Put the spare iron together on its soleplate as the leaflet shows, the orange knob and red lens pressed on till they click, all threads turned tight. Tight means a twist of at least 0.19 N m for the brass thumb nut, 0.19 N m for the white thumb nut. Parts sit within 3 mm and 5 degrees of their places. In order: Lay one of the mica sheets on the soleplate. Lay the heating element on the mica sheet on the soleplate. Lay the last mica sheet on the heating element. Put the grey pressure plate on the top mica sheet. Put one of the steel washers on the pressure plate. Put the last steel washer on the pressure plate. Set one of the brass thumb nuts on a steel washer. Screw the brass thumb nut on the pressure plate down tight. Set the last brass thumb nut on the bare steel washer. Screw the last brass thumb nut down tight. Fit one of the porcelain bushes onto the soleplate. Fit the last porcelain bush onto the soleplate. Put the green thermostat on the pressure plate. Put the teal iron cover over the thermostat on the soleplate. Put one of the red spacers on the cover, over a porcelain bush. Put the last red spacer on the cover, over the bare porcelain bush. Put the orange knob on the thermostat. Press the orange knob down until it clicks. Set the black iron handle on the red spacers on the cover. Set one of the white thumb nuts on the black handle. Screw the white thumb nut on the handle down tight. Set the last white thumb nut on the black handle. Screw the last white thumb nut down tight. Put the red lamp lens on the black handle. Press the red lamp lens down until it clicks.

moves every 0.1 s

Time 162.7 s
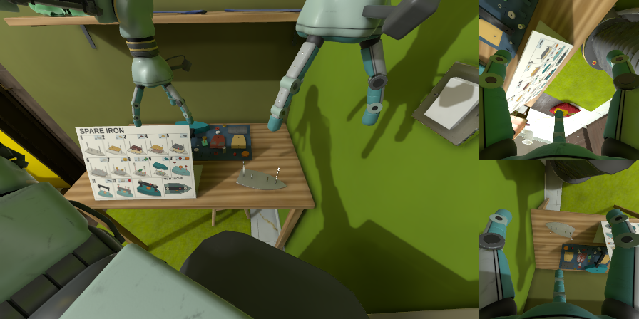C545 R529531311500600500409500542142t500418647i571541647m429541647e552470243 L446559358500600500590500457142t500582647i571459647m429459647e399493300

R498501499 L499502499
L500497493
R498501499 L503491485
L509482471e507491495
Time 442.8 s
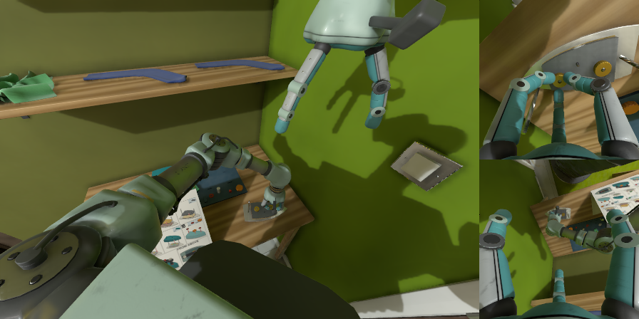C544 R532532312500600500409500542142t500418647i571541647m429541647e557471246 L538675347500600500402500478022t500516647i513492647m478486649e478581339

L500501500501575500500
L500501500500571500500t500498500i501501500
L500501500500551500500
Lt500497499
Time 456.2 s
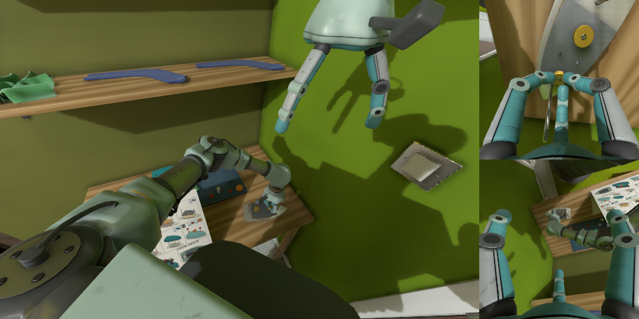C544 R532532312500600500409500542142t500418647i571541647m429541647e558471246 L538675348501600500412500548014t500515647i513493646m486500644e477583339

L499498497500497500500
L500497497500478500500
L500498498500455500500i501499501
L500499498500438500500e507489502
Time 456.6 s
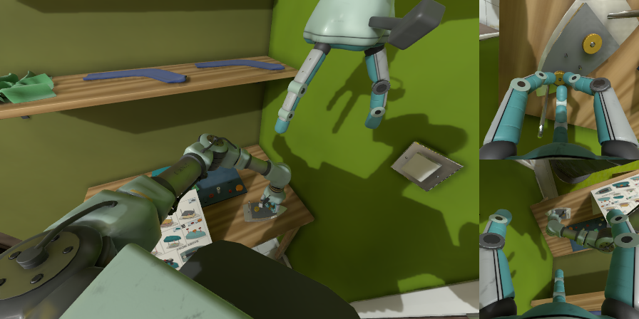C544 R532532312500600500409500542142t500418647i571541647m429541647e557471245 L538674347500600500402500518015t500515647i513493646m485496645e477582339

L500500498500432500500
L501500499500430500500
L500501499499434500500
L500503500500453500500
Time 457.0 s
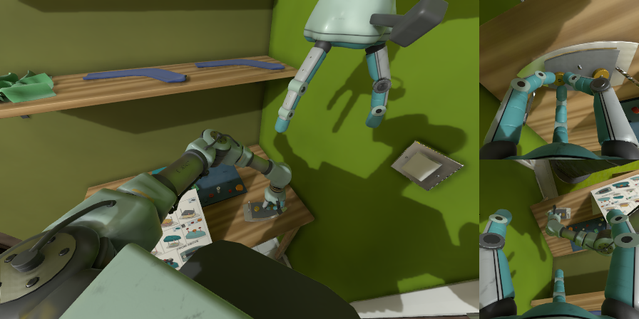C544 R532532312500600500409500542142t500418647i571541647m429541647e557471245 L538674347500600500419500441015t500515647i513492647m485496645e479578339

L500506499500479500500
L500506498500516500500
L499505498500545500500
L499504498500563500500
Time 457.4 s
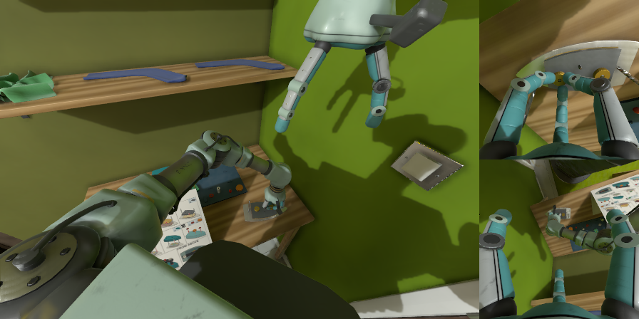C544 R532532312500600500409500542142t500418647i571541647m429541647e558471246 L538674348500600501410501457015t500515647i513492647m485498644e479579339

L499504498500570500500e497507499
L499504498500571501500
L500503498500568501500
L500501498500548501500i500501499
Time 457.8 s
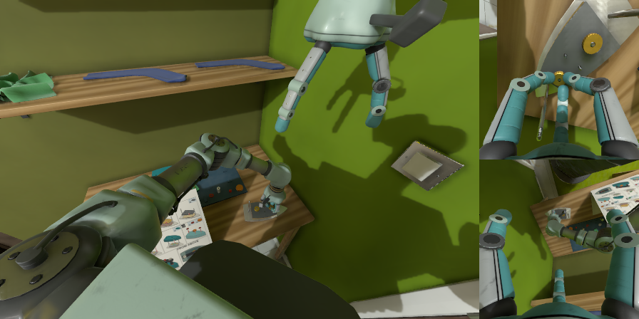C544 R532532312500600500409500542142t500418647i571541647m429541647e557471246 L538674348500600501407500536015t500515647i513492647m485499644e478581339

L499498498499522500500i500502499
L500498498499486500500
L500498498500457500500
L500499498500438500500i500499500
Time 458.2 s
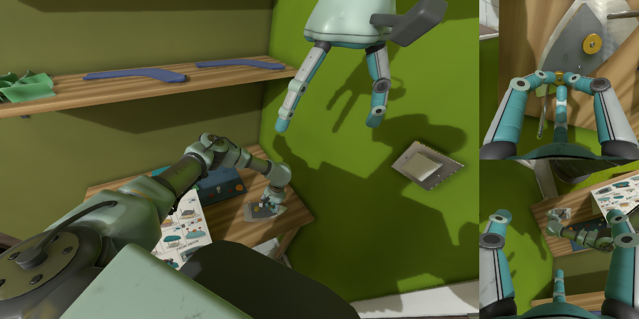C544 R532532312500600500409500542142t500418647i571541647m429541647e557471245 L538674347500600500402500518015t500515647i513494646m485496645e477581339

L500500498500432500500e506490501
L500500498500430500500
L500501499500434500500
L500503499500453500500
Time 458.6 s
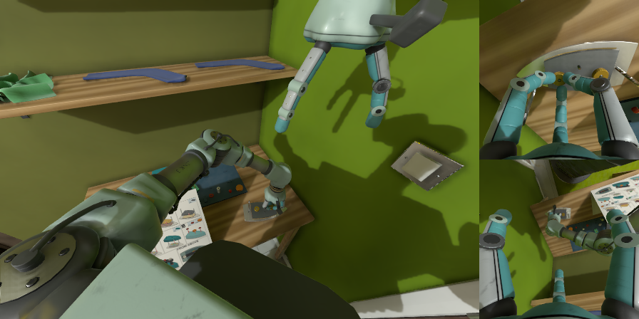C544 R532532312500600500409500542142t500418647i571541647m429541647e557471245 L538674347500600500419500441015t500515647i513493646m485496645e479578339

L500506499500479500500
L500506499500516500500
L499505498500545500500
L499504498500563500500
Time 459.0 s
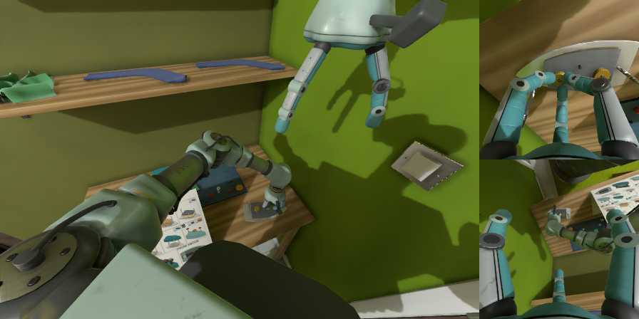C544 R532532312500600500409500542142t500418647i571541647m429541647e558471246 L538675348500600500410500457015t500515647i513492646m485498644e479579339

L499504498500570500500e496509498
L499504498500571500500e498506499
L500503498500568500500
L500501498500548500500
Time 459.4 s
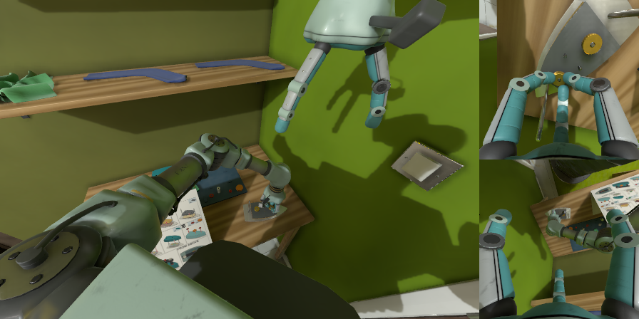C544 R532532312500600500409500542142t500418647i571541647m429541647e558471246 L538675348501600500407500536014t500515647i513492646m485500644e477581339

L500498498500522501500i500500501
L500498498500486500500
L501498498500457500500
L500499498500438500500
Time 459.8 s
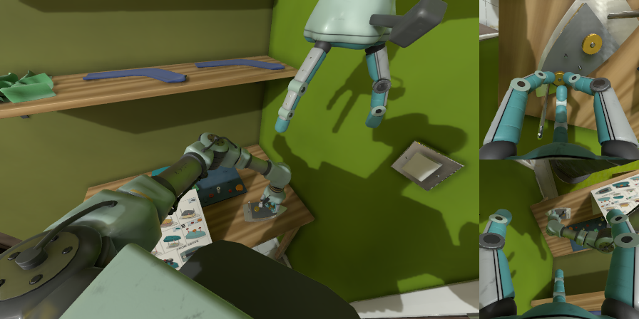C544 R532532312500600500409500542142t500418647i571541647m429541647e557471245 L538674347500600500402500518015t500515647i514492647m485496645e477581339

L500499498500432500500
L500500498500430500500e507490501
L500501498500434500500
L500504499500453500500
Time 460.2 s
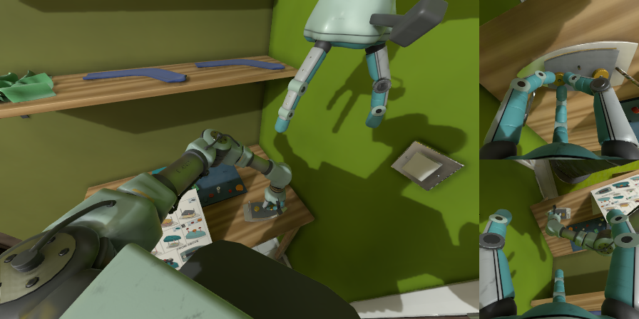C544 R532532312500600500409500542142t500418647i571541647m429541647e557471245 L538674347500600500419500441015t500515647i514492647m485496645e479578339

L500506500500479500500
L500506499500516500500
L499505498500544500500
L499504498500563500500
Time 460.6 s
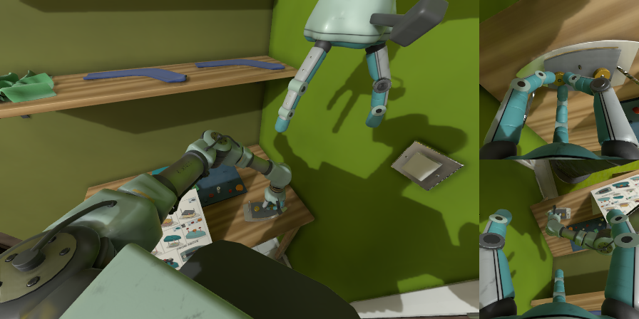C544 R532531312500600500409500542142t500418647i571541647m429541647e557471246 L538674348500600501410500457015t500515647i514492647m485498644e479579339

L499504498500570500500e497507499
L499504498499572500500i500500499e498508498
L500503498499568501500
L500501498500548500500
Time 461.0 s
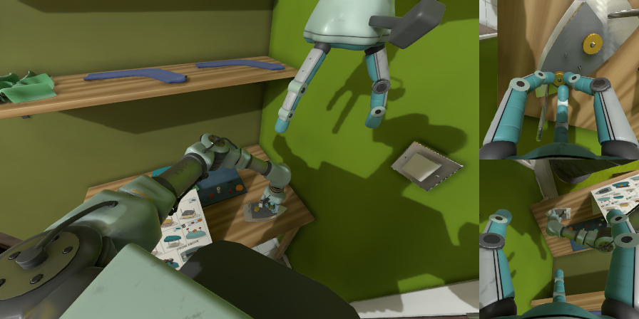C544 R532532312500600500409500542142t500418647i571541647m429541647e558471246 L538675348500600500407500536014t500515647i513492646m485499644e478582339

L500498498500522500500
L500498498500486500500
L500498498500457500500
L500500498500438500500
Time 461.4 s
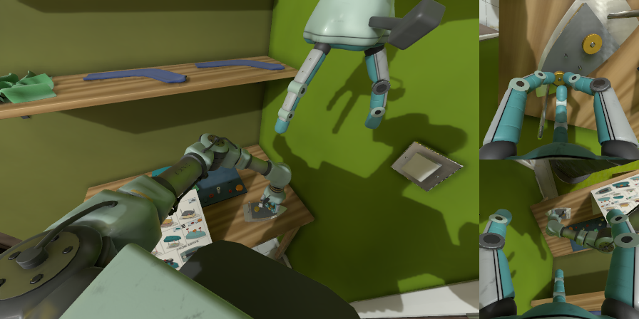C544 R532532312500600500409500542142t500418647i571541647m429541647e557471246 L538674347500600500402500518015t500515647i513492646m485496645e477582339

L500500498500431500500e506491501
L500500499500430500500
L500500499500434500500
L500503499500453500500
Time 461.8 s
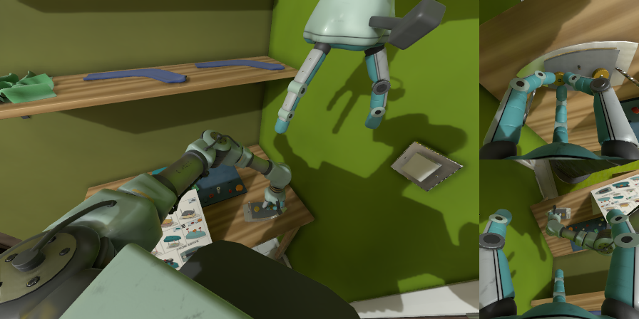C544 R532532312500600500409500542142t500418647i571541647m429541647e557471246 L538674347500600500419500441015t500515647i513492646m485496645e479579339

L500506499500479500500
L499506499500516500500
L499505498500545500500e499506499
L499504498500563500500
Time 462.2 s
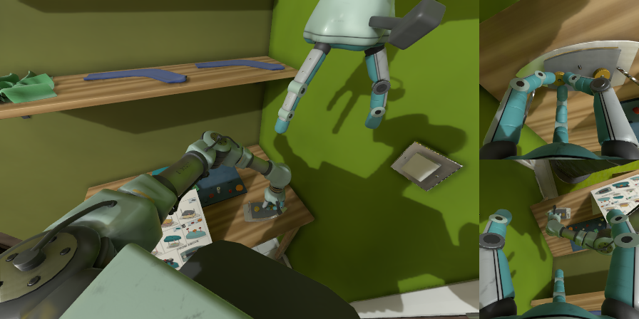C544 R532532312500600500409500542142t500418647i571541647m429541647e558471246 L538675348500600500410500457015t500515647i513492646m485498644e479579339

L499504498500570500500
L499504498500571500500
L499503498500568501500
L500501498500548501500
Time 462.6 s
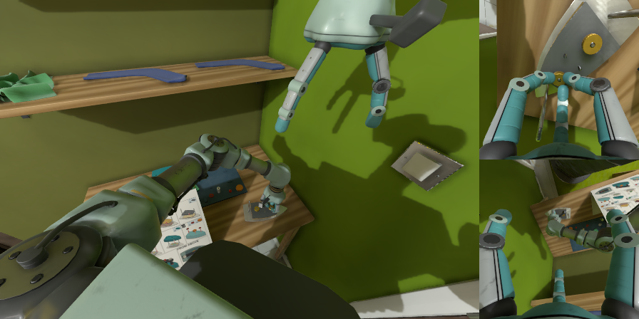C544 R532532312500600500409500542142t500418647i571541647m429541647e558471246 L538675348500600501407500536014t500515647i513492646m485499644e477582339

L500498498500522501500i500500501
L500498498499486500500e503494501
L500498498500457500500
L500499498500438500500
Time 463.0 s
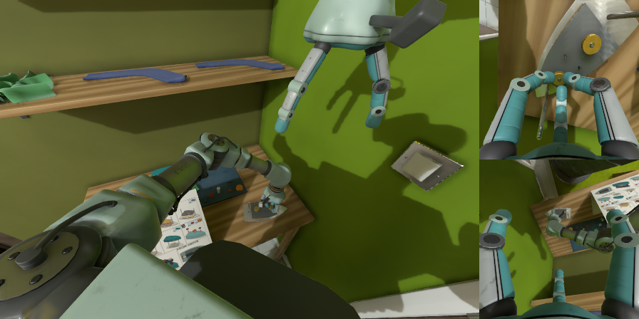C544 R532532312500600500409500542142t500418647i571541647m429541647e557471245 L538674347500600500402500518015t500515647i514492647m485496645e477581339

L501500498500432500500
L500500498500430500500
L500501499500434500500e507492500
L500503499500453500500
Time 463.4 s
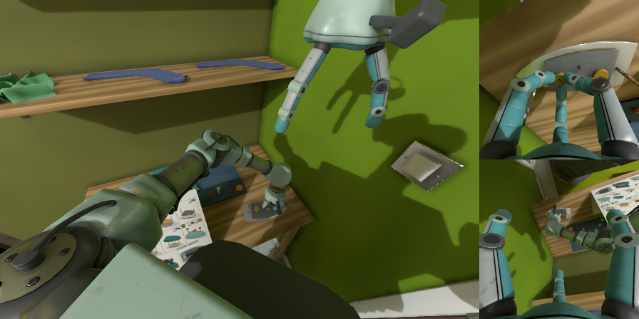C544 R532532312500600500409500542142t500418647i571541647m429541647e557471246 L538674347500600500419500441015t500515647i514492647m485496645e479579339

L500506499500479500500
L500506499500516500500
L499505498500545500500
L499504498500563500500
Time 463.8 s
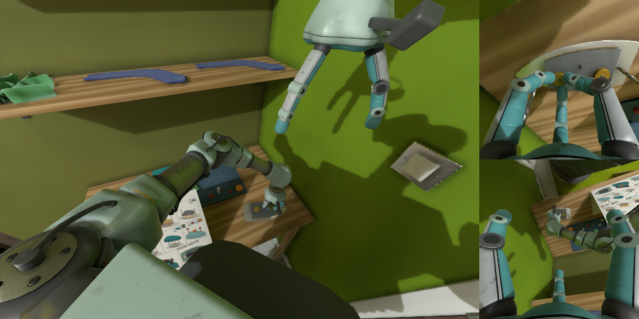C544 R532532312500600500409500542142t500418647i571541647m429541647e558471246 L538675348500600500409500457015t500515647i514492647m485498644e479579339

L499504498500569500500e496508499
L499504498500571500500e497508499
L499504498500568500500i500501499e498507499
L499504498500549500500
